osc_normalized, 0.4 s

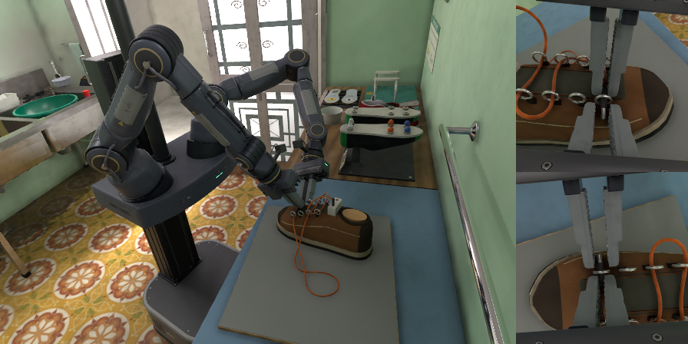R 492 55 95, 40 36 -85, 90 2 43, 5. L 497 92 86, 26 -82 -51, -90 -2 -43, 14. Base. Camera 877 -568 672, -54 65 -53, 80 58 -11

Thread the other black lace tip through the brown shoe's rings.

[-0.001, 0.002, 0.002, 0.000, 0.000, 0.000, 1.00, 0.002, 0.000, 0.001, 0.000, 0.000, 0.000, 1.00, 0.000, 0.000, 0.000]
